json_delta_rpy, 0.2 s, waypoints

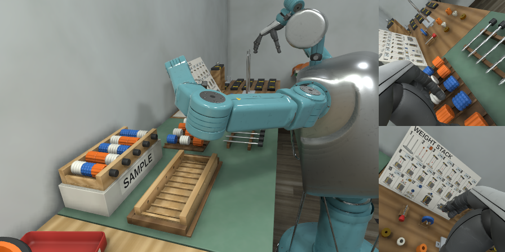R 440 -282 316, 0 0 -100, 100 0 0, 96, tips 15 -12 123, 21 106 124, 4 106 125. L 506 238 134, -1 0 -100, -30 95 0, 28, tips 15 -17 124, 15 -77 126, 6 -43 75. Base. Camera -10 939 447, 58 -73 -37, -80 -60 -7

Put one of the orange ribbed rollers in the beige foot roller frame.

{"right": {"position": {"x": 0.1, "y": 0.0, "z": -0.2}}, "left": {"position": {"x": 0.3, "y": 0.0, "z": -30.8}, "rotation": {"roll": 0.1, "pitch": -0.1, "yaw": 0.4}, "thumb": {"thumb_x": 0.3, "thumb_y": -0.7, "thumb_z": 0.1}, "index": {"index_x": -0.2, "index_y": -0.1, "index_z": 0.0}, "middle": {"middle_x": 0.0, "middle_y": 0.0, "middle_z": 0.1}}, "base": {"forward": 0.3, "left": -0.3, "turn_left": 0.0}}
